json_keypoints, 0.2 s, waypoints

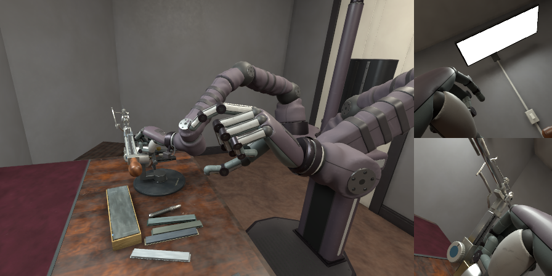R 819 -95 159, 58 -47 -66, 51 -42 75, 0, tips 22 46 89, 15 45 141, 6 35 80, -9 32 71, -22 31 63. L 722 424 362, 90 -29 -32, -34 0 -94, 45, tips 15 1 140, 15 -84 140, 7 -35 80, -9 -32 70, -22 -32 63. Camera 838 744 500, -33 -88 -33, -94 33 4
{"right": {"points": [748.7, -37.9, 238.4, 813.6, -90.6, 151.7, 823.8, -99.1, 166.7], "thumb": [22.0, 46.4, 89.3], "index": [15.2, 44.8, 141.0], "middle": [6.3, 35.1, 80.4], "ring": [-9.0, 32.2, 70.5], "little": [-22.0, 31.4, 62.7]}, "left": {"points": [614.1, 458.8, 401.4, 711.0, 423.8, 331.7, 733.1, 423.7, 393.0], "thumb": [15.3, 0.7, 139.8], "index": [14.8, -84.3, 140.4], "middle": [6.9, -34.7, 79.8], "ring": [-8.8, -32.0, 69.9], "little": [-22.4, -31.8, 62.7]}}

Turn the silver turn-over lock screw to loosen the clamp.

{"right": {"points": [739.4, -56.0, 229.3, 813.2, -93.7, 142.0, 824.9, -99.9, 156.9], "thumb": [22.0, 46.1, 89.2], "index": [15.6, 41.7, 140.6], "middle": [6.2, 34.4, 81.0], "ring": [-9.1, 32.4, 70.5], "little": [-22.5, 31.2, 63.0]}, "left": {"points": [614.9, 457.8, 399.5, 712.6, 423.3, 330.8, 734.1, 423.4, 392.2], "thumb": [14.7, 0.5, 139.0], "index": [14.9, -84.9, 140.2], "middle": [6.9, -35.3, 78.3], "ring": [-9.3, -32.7, 69.3], "little": [-22.4, -31.9, 61.9]}}
